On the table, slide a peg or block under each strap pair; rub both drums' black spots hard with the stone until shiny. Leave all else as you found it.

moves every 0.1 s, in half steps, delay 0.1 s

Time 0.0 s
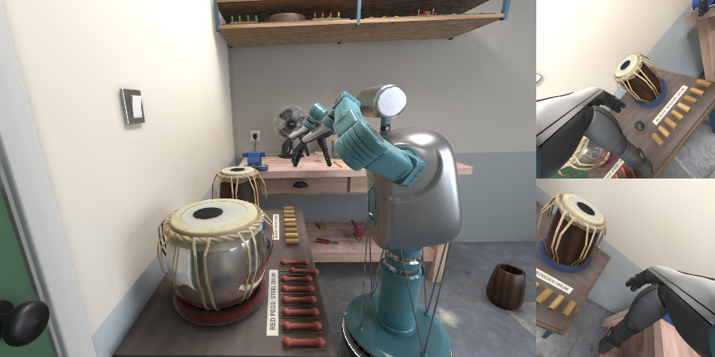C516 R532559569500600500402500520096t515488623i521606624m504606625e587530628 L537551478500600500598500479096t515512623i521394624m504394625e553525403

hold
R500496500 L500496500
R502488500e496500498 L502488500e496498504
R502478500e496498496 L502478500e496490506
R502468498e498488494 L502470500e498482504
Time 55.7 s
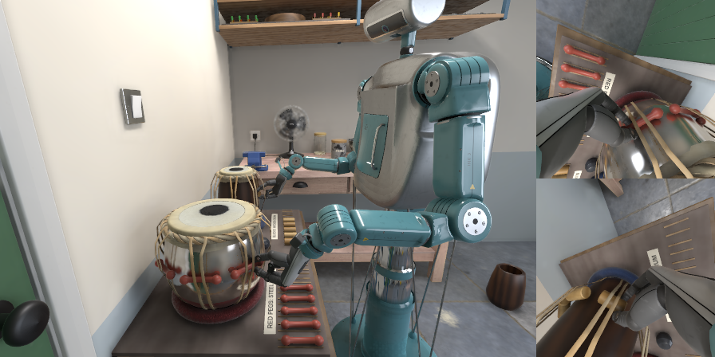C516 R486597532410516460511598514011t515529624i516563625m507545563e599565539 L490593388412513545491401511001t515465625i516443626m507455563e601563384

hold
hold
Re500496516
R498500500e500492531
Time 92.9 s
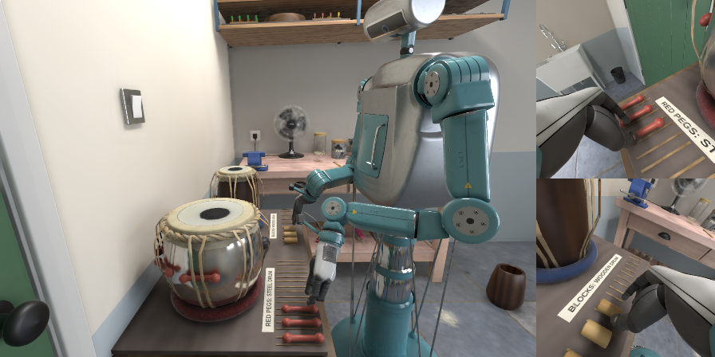C516 R523617498465593490503512599019t515523624i515571626m507543574e595566523 L522618389466594504503497600010t515471624i515435625m507456575e603562379

R500538500 L500538500
R500532502 L500532500
R500524500 L500522500
R500512500 L500512500
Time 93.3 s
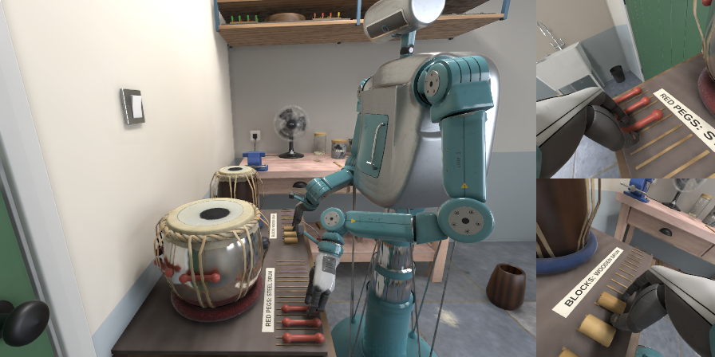C516 R523624498465593490503512599019t515523624i515571626m507543574e594566523 L522625389466594504503497600010t515471624i515435625m507456575e603562381

R500504500
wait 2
Rt500504500i500494500 Lt500495500i501504500
hold
Rt500504500i500494500 Lt500495500i500504500
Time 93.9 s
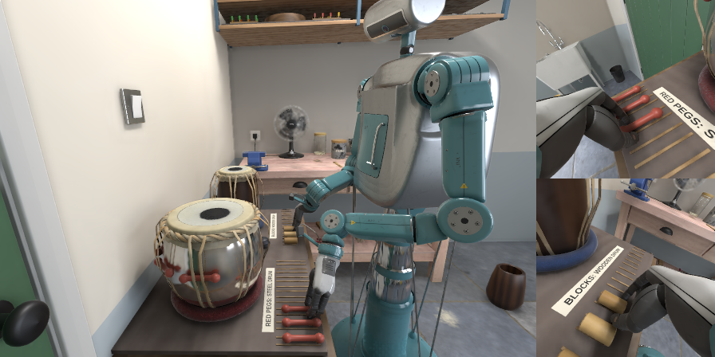C516 R523624498465593490503512599018t515524624i515570626m507543574e594566523 L522625389466594504503497600009t515470624i515436625m507456575e603562381

Rt500504500i500494500 Lt500496500i500504500
Ri500496500 Lt500496500i500504500
Rt500503499i500495498 Lt500495500i501505500
Rt500509498i501490497m500500498 Lt500495498i501505498m499500499
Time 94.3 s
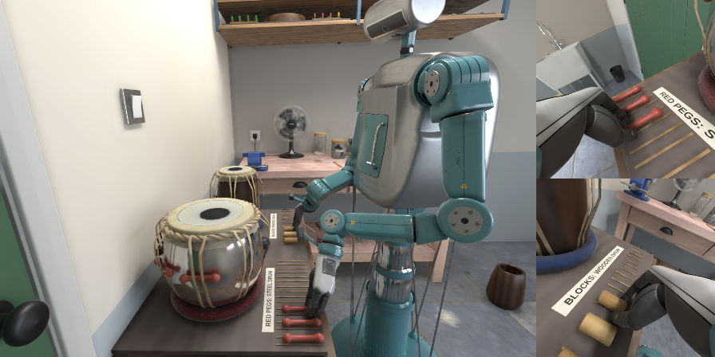C516 R523624498465593490503512599012t516527625i515564626m507543574e594566523 L522625389466594504503497600002t515465625i516440626m507456575e603562381

Rt501515496i503485495m500500497 Lt501490496i502510496m500500497
Rm500500497 Lt501485494i502515494
Rt501517495i502484495m500500497 Lm500500497
R500484500m500500497 L500486502502498500500t501488496i502513496m500500497
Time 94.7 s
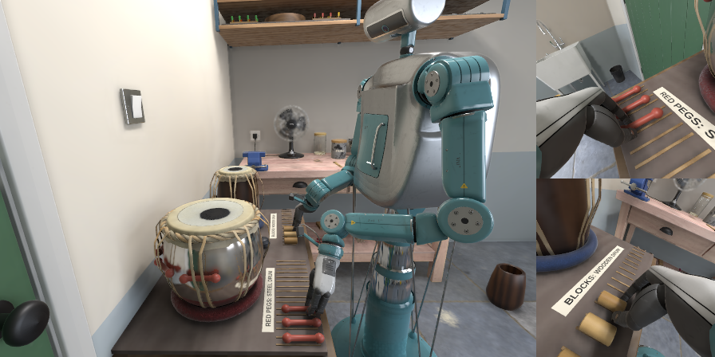C516 R523624498465593490503512599010t515528624i516563625m507543571e594566523 L522625389466594504503497600000t515463624i516441625m507456572e603562381

R500458502498500500500m500500497 L500458502t500494498i501508498m500500497
R499440510491506504500t502516496m500500497 L498438500509496504500t501495499i501506498m500500497e507494479
R500436523479512509500 L494432499520490509500m500500497e510492476
R500440533470516513500m500500497 L492436500530486512500m500500497
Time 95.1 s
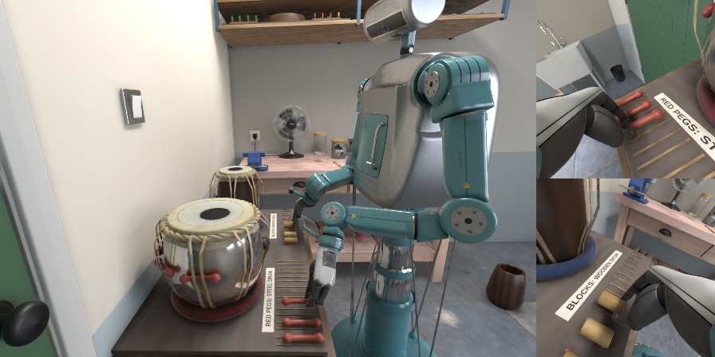C516 R523615499463592486506517598010t515528624i515563625m507543567e597566526 L522616390464593508501492600001t515464624i516441625m507456568e604561378

R497446536467518514500 L491440502534484513500t501493498m500500497
R494450538467518514500 L491446502534484513500
R493454535465518514500m500501498e529498530 L489450501534484513500m500500497
R491458535465518514500e526496527 L489452501534482513500
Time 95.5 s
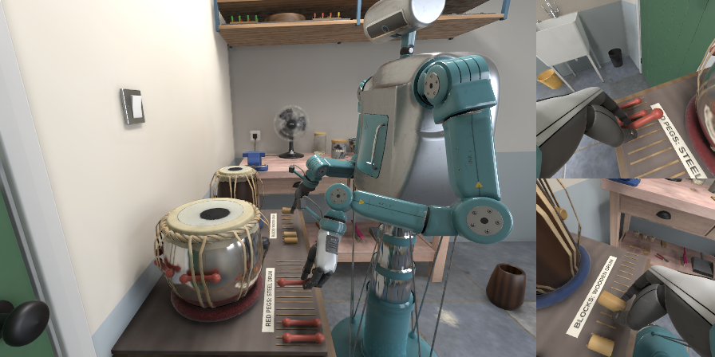C516 R522603506452582471515541590010t515528624i515563626m507543565e604566533 L520604391454585525491468594001t515464624i516441625m507456565e608561377

R489462536467520514500e526496521 L491456502534482513500
R485466535467520514500e520496528 L491460502536484513500t501493498i501507498
R483470535467518516500e514494541 L491464504536484513500i501506498
R481472534467518516500e515492537 L489466503534484513500
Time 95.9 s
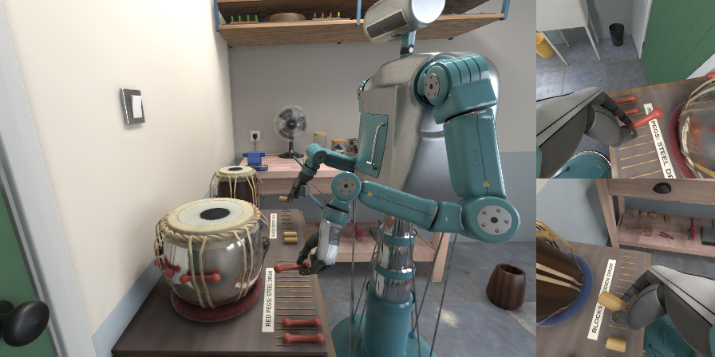C516 R519595513439568460521563575010t515528624i515563626m507544563e609565539 L517594391443572538485444582001t515464624i516441625m507456563e611561378

R478474536467518514500 L491470504534484513500
R475478533465518514500 L491472504534484513500
R473484532465518514500 L491476504534484513500
R471486534467518514500 L491480504534484513500e514504516
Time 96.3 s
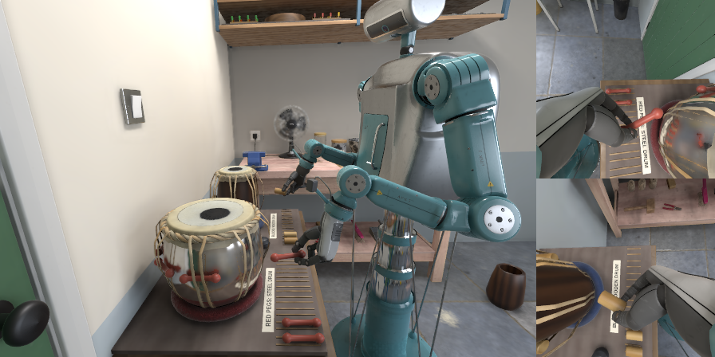C516 R514590519428552454521579557010t515528624i515563626m507544563e611564542 L515588392433558546482427566001t515464624i516441625m507456563e612561381

R469490533467520514500 L491484504534482513500i501507498e516504519
R467492533467520516500 L491486504533482515500i501506498
R465494532467518516500 L490488506533484515500
R457498524469516515500 L490492506534484513500
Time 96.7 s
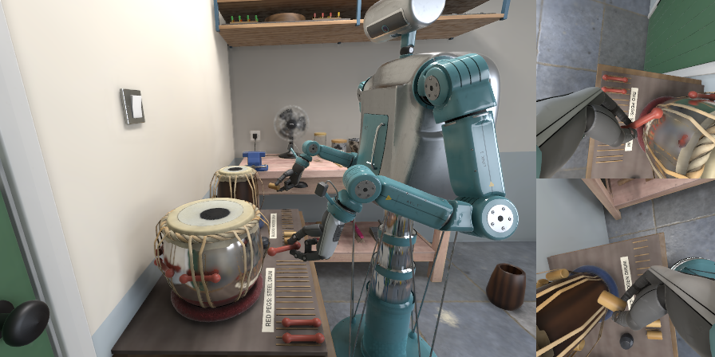C516 R507587526417533454518593533010t515528624i515563626m507544563e612564541 L513583394422539549483412543001t515464624i516441625m507456563e615562385

R446500511472514511500 L488496505534484513500e516500508
R442500493482510508500 L481498512532484512500e508498500
R448500478 L468500519528486511500e493502502
R465500477 L460500529519492507500e477504500
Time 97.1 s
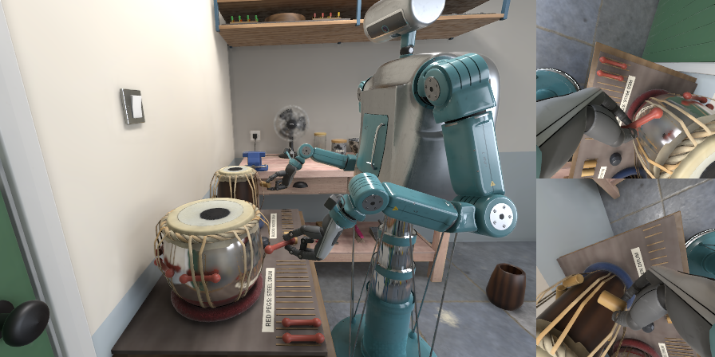C516 R496586529411517458512598513010t516528624i515563626m507544563e607565538 L510581395414520547488403519001t516464624i516441625m507456563e618563388

R483500487500502500500 L459500533e466504497
L469498525502500500500e471504501
L484500513e485504502
hold
